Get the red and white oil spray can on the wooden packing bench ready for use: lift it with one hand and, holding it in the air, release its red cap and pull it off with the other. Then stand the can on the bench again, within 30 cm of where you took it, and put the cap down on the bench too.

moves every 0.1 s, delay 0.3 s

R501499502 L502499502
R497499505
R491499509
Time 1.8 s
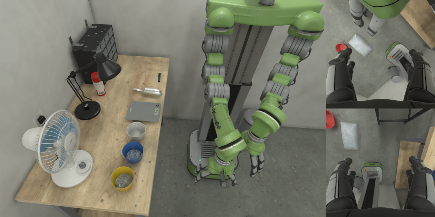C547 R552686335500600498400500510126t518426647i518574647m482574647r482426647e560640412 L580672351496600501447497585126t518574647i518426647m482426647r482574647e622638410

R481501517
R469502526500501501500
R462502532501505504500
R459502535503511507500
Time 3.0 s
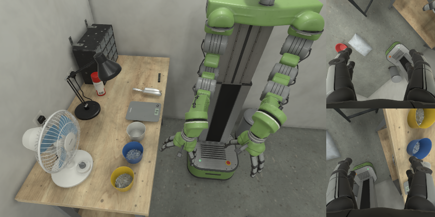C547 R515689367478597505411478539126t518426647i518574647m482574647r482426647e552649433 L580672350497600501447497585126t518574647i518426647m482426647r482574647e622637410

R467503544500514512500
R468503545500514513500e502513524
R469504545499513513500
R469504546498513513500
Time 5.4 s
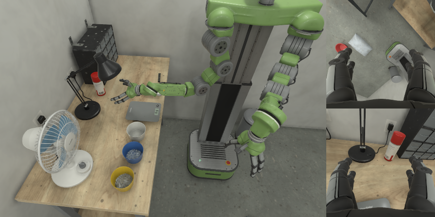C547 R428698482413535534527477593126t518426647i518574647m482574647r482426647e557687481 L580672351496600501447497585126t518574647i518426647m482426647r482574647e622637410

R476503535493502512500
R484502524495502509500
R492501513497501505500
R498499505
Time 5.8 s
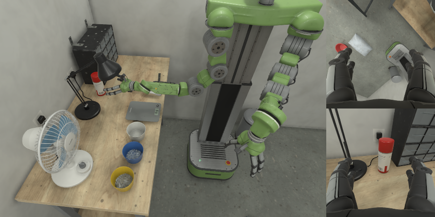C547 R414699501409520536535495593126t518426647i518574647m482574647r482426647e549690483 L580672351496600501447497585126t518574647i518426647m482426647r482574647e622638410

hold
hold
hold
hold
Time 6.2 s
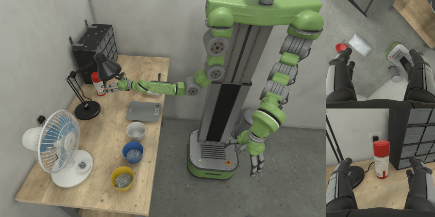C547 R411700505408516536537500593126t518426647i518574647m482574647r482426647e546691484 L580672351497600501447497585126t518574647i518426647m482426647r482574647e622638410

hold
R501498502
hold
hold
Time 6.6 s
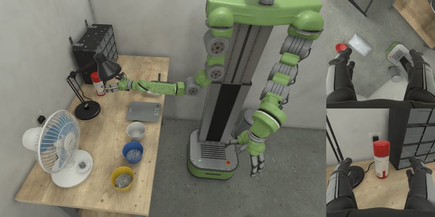C547 R411700505408516536537500593126t518426647i518574647m482574647r482426647e546691484 L580672351497600501447497585126t518574647i518426647m482426647r482574647e622637410

R501500502 Lt500499500i500501500m500501500r500499500
R496505504t500506500i500494500m500494500r500506500 Lt500494500i500506500m500506500r500494500
R489511506t500512500i500489500m500489500r500511500 Lt500488500i500512500m500512500r500488500
R479519510t500511500i500489500m500489500r500511500 Lt500489500i500511500m500511500r500489500
R472526513t500509499i500489499m500489499r500511499 Lt500496501i500507502m500507502r500493502
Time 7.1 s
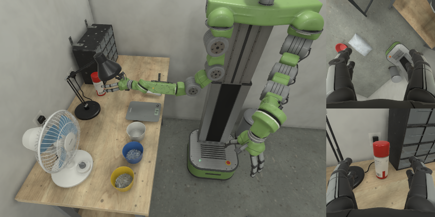C547 R411700506408516536537500593126t518426647i518574647m482574647r482426647e546691484 L580672351497600501447497585126t518574647i518426647m482426647r482574647e622637410

R469525514t500506500i500489500m500489500r500511500 Lt500482502i500529502m500529502r500471502
R470520514500500500500t500505500i500489500m500489500r500511500 L501499502t500502499i500501499m500501499r500499499
R473514513t500505500i500488500m500488500r500512500 L501499504499503501500t500503499
R476510511t500507500i500489500m500489500r500511500 L500498506499506501500t500506498
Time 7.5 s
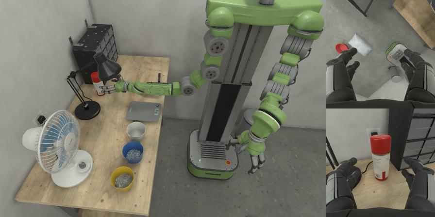C547 R402708509408516536537500593105t518439647i518560647m482560647r482440647e536691485 L580672351496600501447497585107t518562647i518439647m482439647r482561647e622638410

R483505508t500508500i500489500m500489500r500511500 L497497509498510502500
R491502505t500509500i500488500m500488500r500512500 L493497512497514503500
R497500503t500509500i500488500m500488500r500512500 L491497514496517503500
Rt500509500i500501500m500498500r500506500 L491497515496518503500
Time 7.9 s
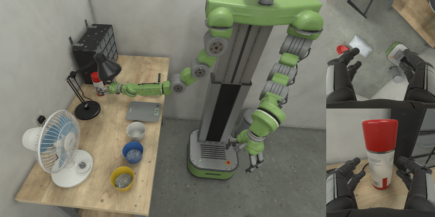C547 R389715514408515536537500593083t518447647i518546647m482546647r482454647e522687487 L579671352496600500451498587103t518560647i518442647m482442647r482558647e622638411

R501499500t500509500m500502500r500500499 L491497515496518503500
Rt500512500 L491497514496518503500
Rt500515498i500472494m500472494r500524495 L491497514496518502500
Rt500529491i500448480m500448479r500547483 L490497515496518502500
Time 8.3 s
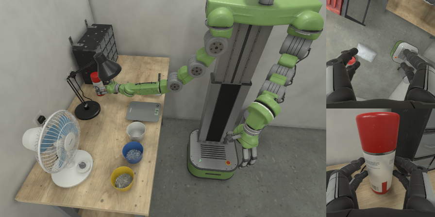C547 R386716516408516536537500593064t518458647i518538647m482538647r482461647e519685488 L575670357491600496473501596103t518559646i518440646m482440646r482560646e622642415

Rt500543481i500435463m500436462r500559467 L490497515495517502500
R502498501i500438465m500439464 L491497515495517502500e500504512
R502493501i500440466m500440466e499498500 L491497515495518502500e500502512
R502487501e503502500 L491497514494518502500e499504511
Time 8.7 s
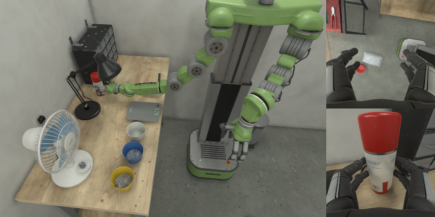C547 R386716515408516536537500593059t518462647i518538647m482537647r482463646e518685488 L570670362486599493500507600103t518559646i518440646m482440646r482560646e621645420

R504473499 L491498514494517502500
R508465495 L491497514494517502500
R521467485 L492496514494517501500
R534475476 L492497514493517501500
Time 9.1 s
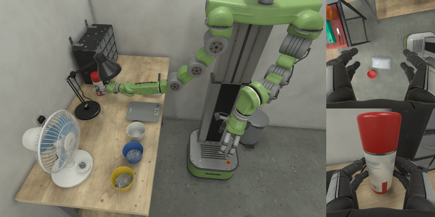C547 R386715516408516536537500593058t519463646i518537646m482536646r482463646e519685488 L565669368481598489526516595103t518559646i518440646m482440646r482560646e621647425

R541486471 L491498514493517501500
R543492469 L491498514493518501500
R544496468 L490497515493517501500
R544497467501500501500 L490497515492517501500
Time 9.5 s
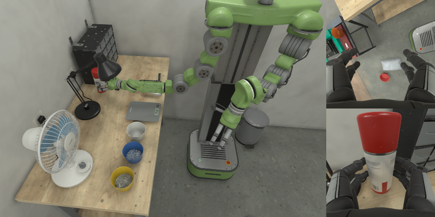C547 R394703509408516536537500593058t519463646i518537646m482536646r482463646e530688485 L560668374476596485549525583103t518559646i518440646m482440646r482560646e621650429

R544497468 L491497515492517500500
R544497468 L491497514492516500500
R545496468 L491497514492516500500
R545496467 L491498514492517500500
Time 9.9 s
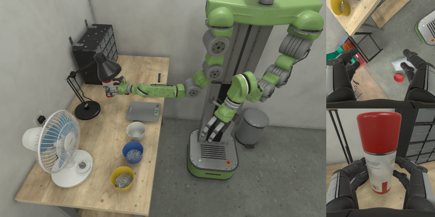C547 R413701495408516536536500593058t519463646i518537646m482536646r482463646e548693482 L555667379470594481569534564103t518559646i518440646m482440646r482560646e620653433

R544497467 L491498514491517500500
R544497467 L490498515491516499500
R543497467 L490497515491516499500
R543496467 L490497515490516499500
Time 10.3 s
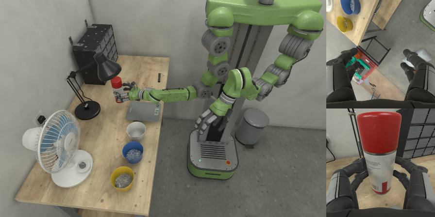C547 R432700480408516536536500593058t519463646i518537646m482536646r482463646e563695483 L550666385466591478582540540103t518559646i518440646m482440646r482560646e619655437

R543496467 L491498515490516499500
R543496466 L491498514490515499500
R544497466 L491499514490515499500
R544497466 L491498514490515499500
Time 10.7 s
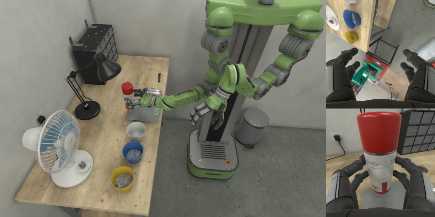C547 R451699465408516536536500593058t519463646i518537646m482536646r482463646e572695488 L545665391461589474590543513104t518559646i518440646m482440646r482560646e619658442

R543496466500498501500 L490498514490515499500
R543496466500495501500 L490498514490515498500
R544496467500490500500 L491498515489515498500
R543496468500485500500 L491498515489515498500
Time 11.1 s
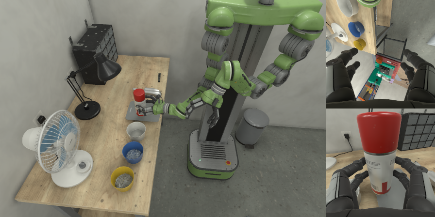C547 R470699450408516536536499593058t519463646i518537646m482536646r482463646e572694491 L540664396457585471590541485104t518559646i518440646m482440646r482560646e618660446

R544496468500483501500 L491498515489515498500
R544496468500482501500 L491497514488515498500
R543496467499482501500 L490498514488514498500
R542496467499483501500 L490499514488514497500
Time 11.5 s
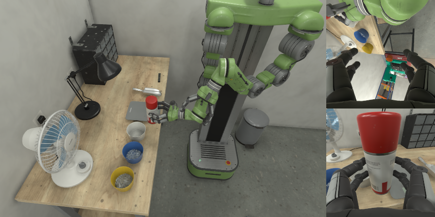C547 R488698435404517522522499598058t519463646i518537646m482536646r482463646e570693495 L535664402452582468585533459104t518559646i518440646m482440646r482560646e618662450

R540496469500484501500 L490499514488514497500
R536497473500485501500 L491498514488514498500
R527498480500489501500 L491498514488513498500
R517498488499493501500 L492498514489512497500
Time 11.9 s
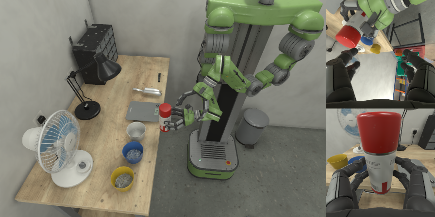C547 R507697420401517496496500600058t519463646i518537646m482536646r482463646e567692499 L530663408448578464574520436104t518559646i518440646m482440646r482560646e617663454

R508498495 L494499511492509498500
R503498499 L496499507495505499500
L499499503497502499500
Re499494502 L501499501499501500500
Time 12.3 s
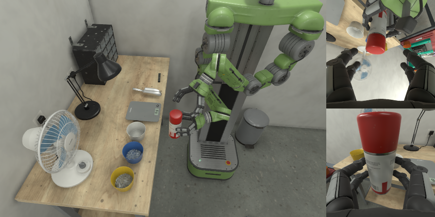C547 R518696410403516480480500598058t519463646i518537646m482536646r482463646e565692498 L526663413444574462561505421104t518559646i518440646m482440646r482560646e617665458

hold
hold
hold
hold
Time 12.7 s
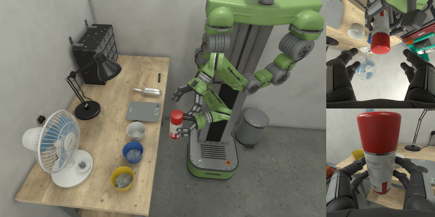C547 R519696410404516479479500598058t519463646i518537646m482536646r482463646e565692498 L524663414443572461557500418104t518559646i518440646m482440646r482560646e617665459

L502499502
L503498503
hold
hold
hold
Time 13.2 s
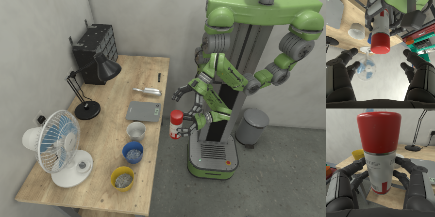C547 R519696410403516479479500598058t519463646i518537646m482536646r482463646e565692498 L525663415443572461557500418104t518559646i518440646m482440646r482560646e617665459

L498504499t500492500i500506500m500506500r500494500
L495510497t500486500i500511500m500511500r500489500
L491517494i500513500m500513500r500487500
L488522492i500513500m500513500r500487500
L490523493i500513500m500513500r500487500
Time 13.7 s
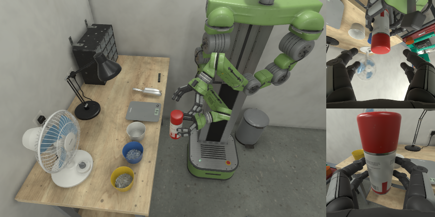C547 R519696410403516479479500598058t519463646i518537646m482536646r482463646e565692498 L524663415443572461557500418100t518558647i518441646m482441646r482559646e617665459

L493519495t500498500i500513500m500513500r500488500
L496513497t500495500i500512500m500512500r500488500
L499507499t500492500i500512500m500507500r500488500
R502498502500500501500 L501504500t500489500i500499500m500499500r500501500
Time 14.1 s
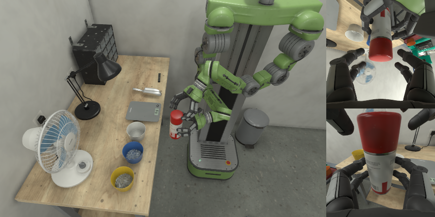C547 R518696410403516479479500598058t519463646i518537646m482536646r482463646e565692498 L519672411443573461557500418072t518546646i518457646m482457646r482543646e616668458

Lt500488500i500499500r500501500
R502496501 Lt500492500i500501500m500501500r500499500
Lt500486497i500528493m500527494r500474494
Lt500470489i500551478m500550480r500452480
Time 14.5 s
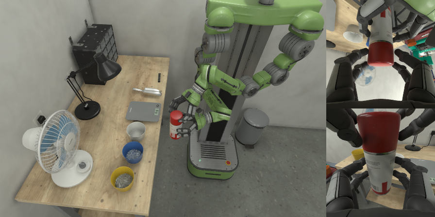C547 R519697410404516479479499598058t518463646i518537646m482536646r482463646e565692498 L518676410443572461557500418056t518537647i518465647m482462647r482538647e616669458

Lt500457480i500562463m500562465r500441466
L501497501t500458480i500560464m500559466
L501493501
L501488501
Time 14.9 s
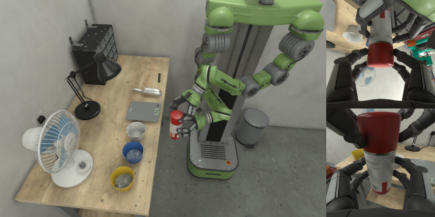C547 R519696410403516479479499598058t518463646i518537646m482536646r482463646e565692498 L518676410443572461557500418052t519534646i518466646m482464646r482535646e616669457

L501482501
L501472501499500501500
L502473502
R501499501 L501476502
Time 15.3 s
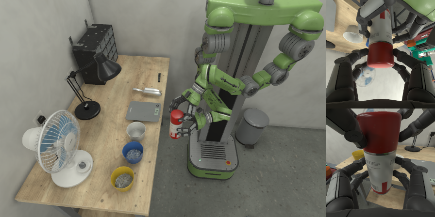C547 R519695410403515479479500598058t519463646i518537646m482536646r482463646e565692498 L518675410444573461557500418050t519533646i518466646m482465646r482535646e616668457

L501483502
L501490501
L502497501
hold
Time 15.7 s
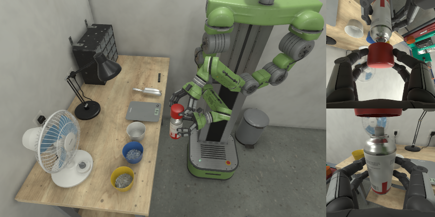C547 R519696410403516479479500598058t519463646i518537646m482536646r482463646e565692498 L518664410443573461557500418050t519533646i518466646m482465646r482535646e613663456

hold
R496499506500502500500
R488499512500506500500
R477500521500511500500
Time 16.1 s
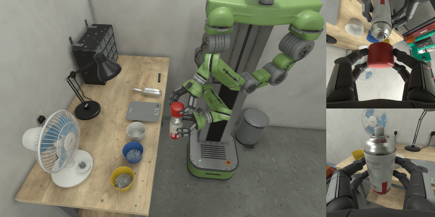C547 R519696410403516479479500598058t519463646i518537646m482536646r482463646e565692498 L518661410443573461557500418050t519533646i518466646m482465646r482535646e612661456

R469500528500515500500
R464500532500518500500
R461500534499519500500
R460500535499519500500
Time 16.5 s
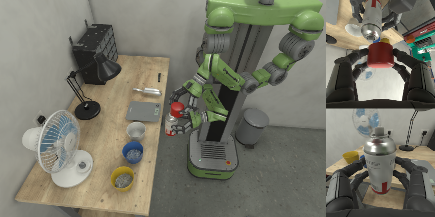C547 R511697417402516491491499600058t519463646i518537646m482536646r482463646e566692499 L518661410443573461557500418050t519533646i518466646m482465646r482535646e612661456

R461501535500519501500 L501499502
R461501535500517501500 L495499504500501500500
R461501536500514501500 L487499507500502500500
R461501538500509500500 L476500513500503500500
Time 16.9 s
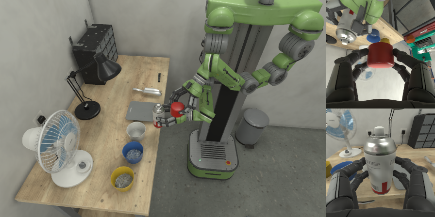C547 R493697432403517518518500598058t519463646i518537646m482536646r482463646e569692496 L518661410443573461557500418050t519533646i518466646m482465646r482535646e612661456

R461502539 L466501519500504500500
R461502539 L460505523500505500500
R462502540 L460511522500506501500
R463501540 L465521519500506501500
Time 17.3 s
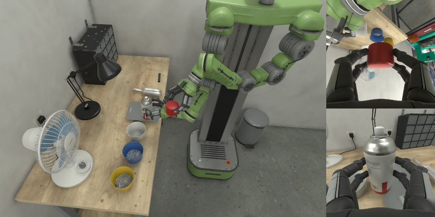C547 R475699447408516535535500594058t519463646i518537646m482536646r482463646e571693492 L509662414443573463554500416050t519533646i518466646m482465646r482535646e608659457

R464501539 L471531516500506501500
R463502539 L480540511500506501500
R463503539 L488545508500506501500
R463502539 L495547504500506501500
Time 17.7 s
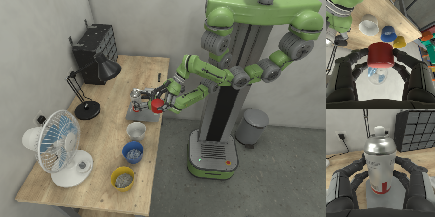C547 R458700465408516535535500594058t519463646i518537646m482536646r482463646e576693492 L492669422440573468547499412050t519533646i518466646m482465646r482535646e600654459

R463502540 L499549502500506501500
R463502541 L502550501500506501500
R464504539 L502550501500506501500
R469511534 L502549500500504501500
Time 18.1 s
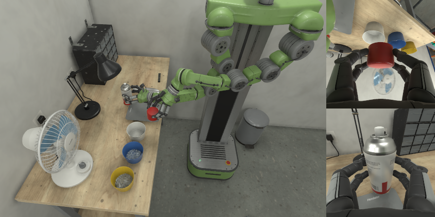C547 R441702481408516535535500594058t519463646i518537646m482536646r482463646e573694487 L487689425437573473539499408050t519533646i518466646m482465646r482535646e599659460

R475520528 L501546500500502501500
R486525517 L500544501
R496524506 L498537502
R501517500 L497528502i501559465m501558467r501442467
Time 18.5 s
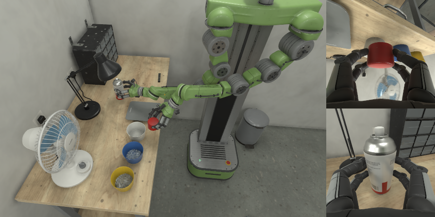C547 R426707497408516535535500594058t519463646i518537646m482536646r482463646e562695484 L487711425435573477533500406050t519533646i518466646m482465646r482535646e602666459

R501507500t500543481m500440467r500559466 L498520502i501559465m501558467r501442467
R501501500 L500512501i501559465m501558467r501442467
L501507501i501559465m501558467r501442467
L502504501i501559465m501558467r501442467
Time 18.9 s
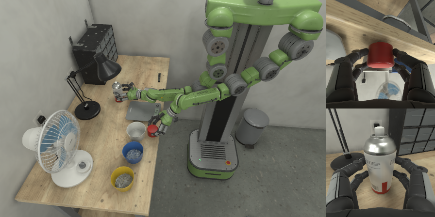C547 R423716499408516535535500594058t519463646i518537646m482536646r482463646e558696484 L485726425435573478532500405050t519533646i518466646m482465646r482535646e600666458

Lt499459481i501559465m501558467r501442467
Li501559465m501558467r501442467
Li501559465m501558467r501442467
Rt500534489i500450479m500451480r500548479 Lt499468488i501549478m501548479r501452479
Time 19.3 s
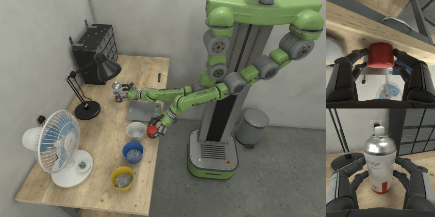C547 R423716499407516535535500594058t519463646i518537646m482536646r482463646e558696484 L484728425435572478532500405050t519533646i518466646m482465646r482535646e598663458

Rt500512498i500481497m500481497r500519497 L503502501t500488497i501519496m501518496r501482496
R503501500t500499500i500500501m500500501r500500501 L503500501t500501500i500500501m500500501r500500501
Rt500499500i500501500m500501500r500499500 Li500499500m500499500r500501500
Rt500499500i500501500m500501500r500499500 Lt500501500i500499500m500499500r500501500
Rt500499500i500501500m500501500r500499500 Lt500501500i500499500m500499500r500501500
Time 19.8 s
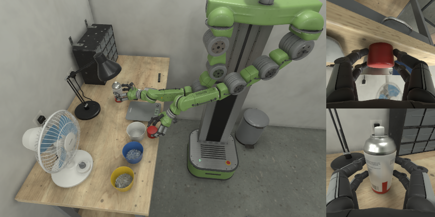C547 R423716499408516535535500594060t519462646i518538647m482537647r482463646e558696484 L484728425435572478532500405052t519534646i518466646m482464646r482536646e598663458

R502498500t500495500i500505500m500506500r500495500 L502498500t500505500i500495500m500496500r500504500
R506497499t500489500i500511499m500512499r500489500 L503492501t500512501i500488500m500489500r500511500
R513496496t500487500i500513499m500514499r500486500 L505483502t500512501i500488500m500489500r500511500
R524495492m500510500r500490500 L511469502t500507500i500492500m500493500r500507500
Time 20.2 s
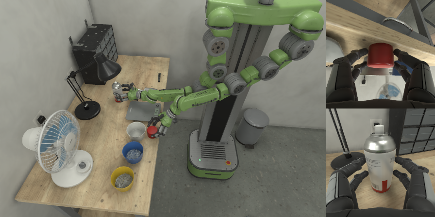C547 R424717499408516535535500594065t519459646i518540647m482539647r482460647e558696484 L485729425435573478532500405058t519537646i518463646m482461647r482538647e598664458

R533492489t500496500i500505500 L515458501i500497500m500498500
R537487488 L519455497
R537483488 L519458493
R533481489 L515470493
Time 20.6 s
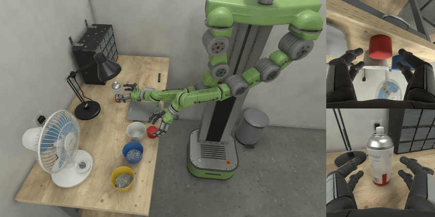C547 R431716496408516535535500594091t519446646i518553646m482553647r482447647e564696484 L487719425435572478532500405081t519549646i518452647m482451647r482549647e602668459

R527480490 L509481495
R519484493 L504491497
R512490496
R506495499 L501500501
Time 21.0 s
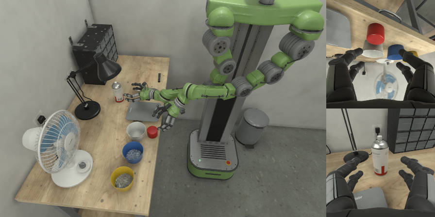C547 R446708491408516534535500594092t519446646i518554647m482554647r482446647e578695487 L494704423435572478532500405081t519549646i518451647m482451647r482549647e608671459

hold
hold
hold
hold
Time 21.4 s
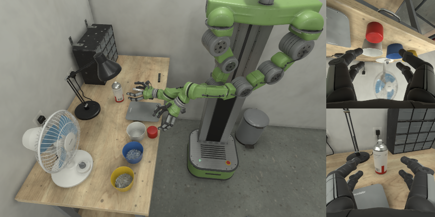C547 R450705489408516535535500594092t519446646i518554647m482554647r482446647e583693489 L495703422435573478532500405081t519549646i518451647m482451647r482549647e609671458

hold
R501499500
hold
hold
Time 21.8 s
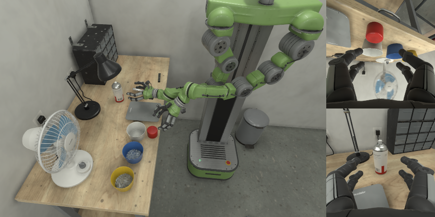C547 R450705489408516535535500594092t519446646i518554647m482554647r482446647e583693489 L495703423435572478532500405081t519549646i518451647m482451647r482549647e609671458

hold
hold
hold
hold
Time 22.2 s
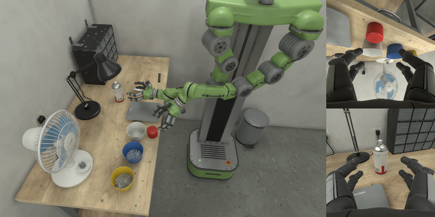C547 R450705489408516535535500594092t519446646i518554647m482554647r482446647e583693489 L495703423435572478532500405081t519549646i518451647m482451647r482549647e609671458

done
